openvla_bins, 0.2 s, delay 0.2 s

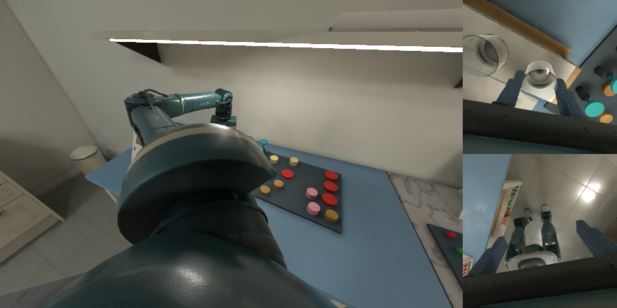R 321 217 -3, 0 78 63, 25 61 -75, 110. L -34 -70 753, 0 73 68, 99 8 -8, 50. Base. Head 75 39. Camera 571, 0 -78 -62

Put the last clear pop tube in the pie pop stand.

128 128 128 128 128 128 255 128 128 128 128 130 129 154 128 128 128 128 128
